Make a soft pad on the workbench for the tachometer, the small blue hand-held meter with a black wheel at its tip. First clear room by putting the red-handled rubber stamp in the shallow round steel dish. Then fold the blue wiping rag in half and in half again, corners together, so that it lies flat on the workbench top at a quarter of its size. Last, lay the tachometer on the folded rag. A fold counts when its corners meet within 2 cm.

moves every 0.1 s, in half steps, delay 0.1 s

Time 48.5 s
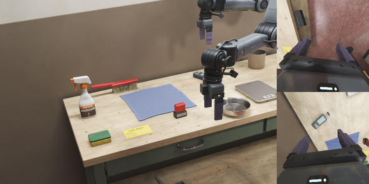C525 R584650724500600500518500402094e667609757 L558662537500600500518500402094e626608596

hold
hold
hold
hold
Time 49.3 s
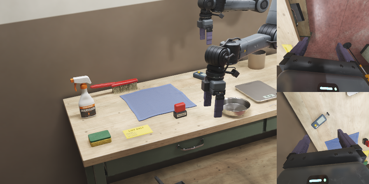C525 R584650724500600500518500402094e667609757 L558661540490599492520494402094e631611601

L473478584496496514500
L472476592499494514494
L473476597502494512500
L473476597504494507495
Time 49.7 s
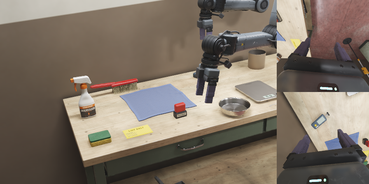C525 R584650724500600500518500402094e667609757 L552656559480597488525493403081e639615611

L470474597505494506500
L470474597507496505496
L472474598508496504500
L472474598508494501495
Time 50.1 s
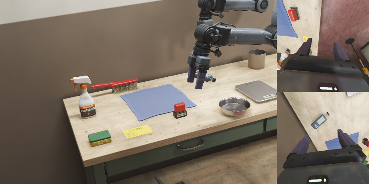C525 R584650723500600500518500402094e667609757 L545650581476597491529498404072e642616615

L472476598509494498500
L471474594510496497496
L472474595511496494500
L474476591506494492500
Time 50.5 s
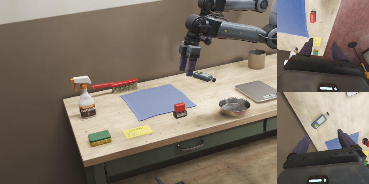C525 R584650723500600500518500402094e667609757 L539644603478597497533504406063e638615615

L485486554503496495500
hold
L501502502502502499497e501502517
L494508521502500496500e491498520
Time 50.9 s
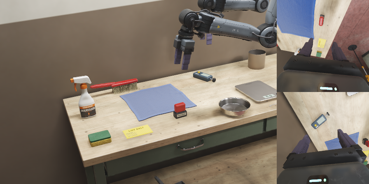C525 R584650723500600500518500402094e667609757 L536642613481598498535505407060e632614615

L487516547504496489500
L487522541504498479500
L494526518501500473500
L498518504501500479500
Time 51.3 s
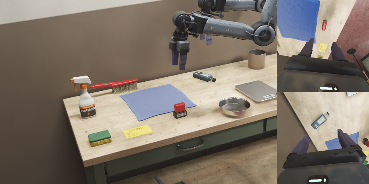C525 R584650724500600500518500402094e667609757 L534646620493600500537503407060e627612618

L500506500
hold
L502500499500500500500
L500500500
R500504500 L500504500
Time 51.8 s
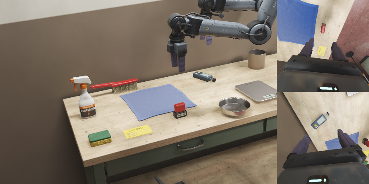C525 R584650723500600500518500402094e667609757 L534647620500600500537500407060e623611619

R500514500e500516500 L500514500e500516503
R500528500e500532500 L500528500e500532503
R500540500e500540500 L500540500e498540501
R500548500e501540502 L500548500e501540502
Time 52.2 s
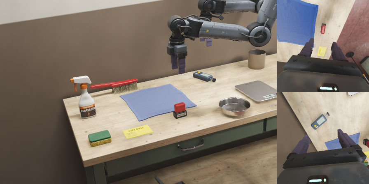C525 R584654724500600500518500402094e667612757 L534651620500600500537500407060e623614619

R500548500e503540500 L500548500e501540502
R500542500e500540500 L500542500e500540500
R500538500e500540500 L500538500e500540500
R500538500e500540500 L500538500e500540500
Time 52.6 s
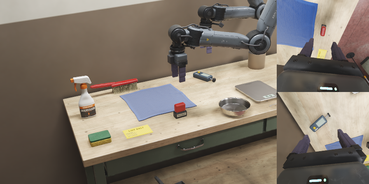C525 R584664723500600500518500402094e667621757 L534661620500600500537500407060e623623619

R500542500e500540500 L500542500e500540500
R500542500e500540500 L500542500e500540500
R500538500e500540500 L500538500e500540500
R500538500e500540500 L500538500e500540500
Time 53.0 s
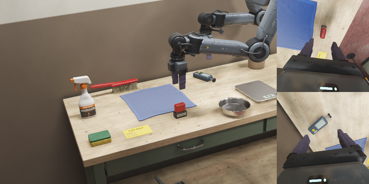C525 R584673723500600500518500402094e667630757 L534671620500600500537500407060e623632619

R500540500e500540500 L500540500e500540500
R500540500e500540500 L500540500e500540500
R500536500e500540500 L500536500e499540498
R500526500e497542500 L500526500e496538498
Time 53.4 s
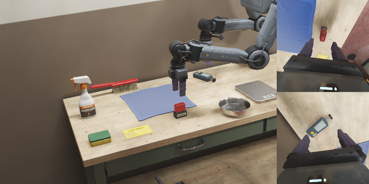C525 R584682723500600500518500402094e667639757 L534679620500600500537500407060e623641619

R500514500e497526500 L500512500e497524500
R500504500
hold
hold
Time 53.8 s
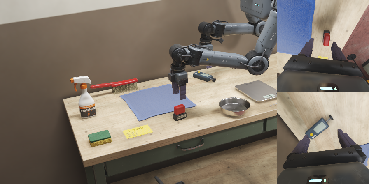C525 R584686723500600500518500402094e667645757 L534683620500600500537500407060e623647619

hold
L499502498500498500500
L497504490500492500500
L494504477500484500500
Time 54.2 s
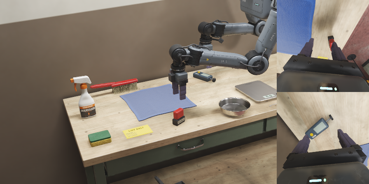C525 R584686723500600500518500402094e667645757 L534683620500600500538500407060e623646619

L489506455500470500500
L483512439500456500500
L485520440499456498500
L489528455499466498495
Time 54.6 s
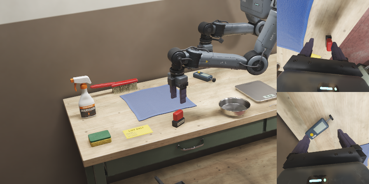C525 R584686723500600500518500402094e667645757 L532685611500600500557500418060e620645616

L494538474498480501500
L498546488498494501492
L500550497500500500500
L500548500
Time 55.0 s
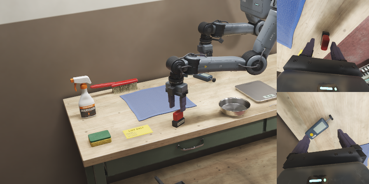C525 R584686723500600500518500402094e667645757 L530693604500600500570499429052e619645615

L500538503
L501528502
L500514500
L502504499500500500497
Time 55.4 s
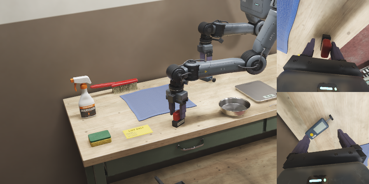C525 R584686724500600500518500402094e667645757 L530701604500600500570500429052e619645617

L499500498500500500497
hold
L500500500
hold
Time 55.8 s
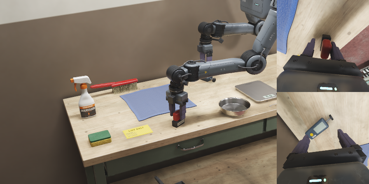C525 R584686723500600500518500402094e667645757 L530702604500600500570500429049e619645617

hold
hold
L498496491
L497492484500498500495
L498490481
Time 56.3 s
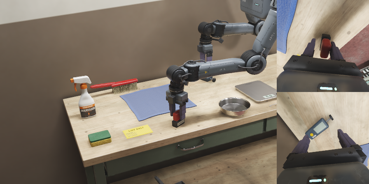C525 R584686724500600500518500402094e667645757 L530701603500600500570500429049e619645617

L499492483501498502500
L498496488
hold
hold
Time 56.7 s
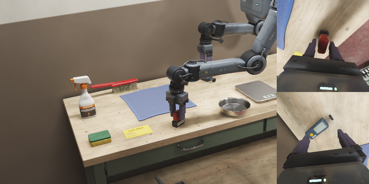C525 R584686723500600500518500402094e667645757 L530700600500600500571500430044e618644616

L501500502499500498495
L500500500
L500500500500500500495
hold
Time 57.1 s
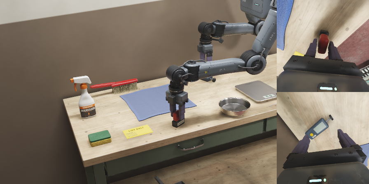C525 R584686723500600500518500402094e667645757 L529700600500600500571500430034e618644615

L500500500500500500495
hold
L500500500500500500495
hold
L500498500
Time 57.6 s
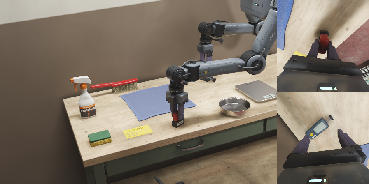C525 R584686723500600500518500402094e667645757 L530700600500600500571500430030e618644616

L500488500
L500474500
L503452500
L511432504
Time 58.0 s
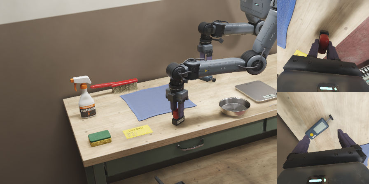C525 R584686723500600500518500402094e667645757 L530696600500600500571500430030e618644615

L539432512500506500500
R500500500 L566444521500514500500
L588468529500518500500
L597486530500518497500
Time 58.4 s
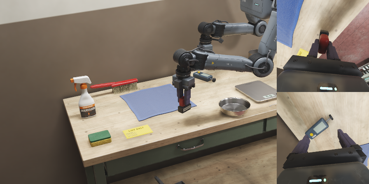C525 R584686723500600500518500402094e667645757 L540682603499600500566500425030e625647613

L601496531500518497500
L599498530502518499500
L599498530502518499500e595512515
L598496531500518500500e597508534
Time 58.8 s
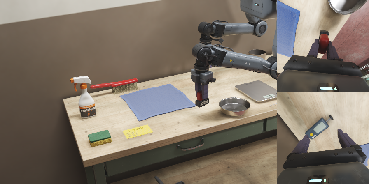C525 R584686723500600500518500402094e667645757 L562681610499600500555500417030e645652613

L599496533500518500500e597500542
L599496533500518497500e598492544
L597496530500518497500e597484534
L594498529500518500500e601478516
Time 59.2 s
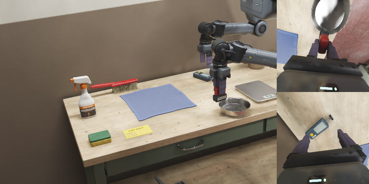C525 R584686723500600500518500402094e667645757 L584679617500600500543500410030e668652621

L583510525500516500500e593474504
L566522521500512500500
L536526512500506500500
L514524504502502499500
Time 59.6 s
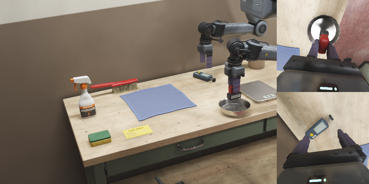C525 R584686723500600500518500402094e667645757 L601682623500600500533500406030e688646623

L500514500
hold
L500502500
hold
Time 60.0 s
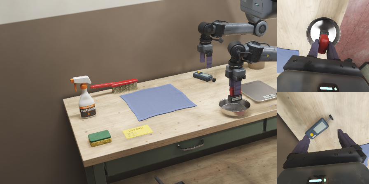C525 R584686723500600500518500402094e667645757 L601685623500600500533500406030e690645623

hold
L499508498
L497518500
L498530501498500501500
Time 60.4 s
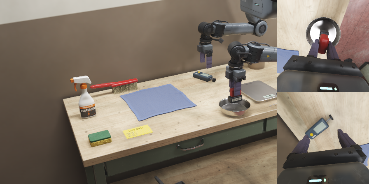C525 R584686723500600500518500402094e667645757 L601687623500600500533500406030e691645623

L498538501
L499534498
L499526498
L500520500
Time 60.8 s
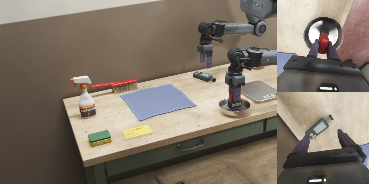C525 R584686723500600500518500402094e667645757 L601694623500600500533500406030e691645622

L500516500500500500518
L500508500
hold
hold
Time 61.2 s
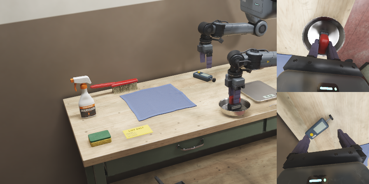C525 R584686723500600500518500402094e667645757 L601697623500600500533500406030e691645622

hold
hold
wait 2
R490502498492492525500 L500488500
R479504494484482547491 L500470500
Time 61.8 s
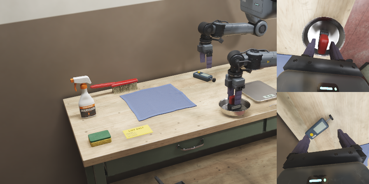C525 R584686723500600500518500402094e667645757 L601697623500600500533500406048e691645622

R466504489488468546500 L498448504
R444504479499454537482 L488432504498504501500
R424506474508442532500 L460450514500526516500
R420510475516436529491 L440482531500550528496
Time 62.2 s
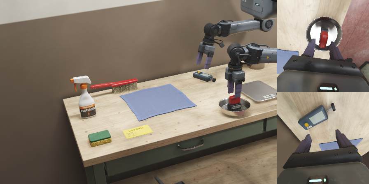C525 R576687721471595489541502409076e676639760 L600686623499600499532500405048e689646621

R422512474520436525500 L425506544497564528500
R420510475523438522491 L411518549494570521495
R416508473525438518500 L404520550491572515500
R419510473527436514491 L406520549490572513497
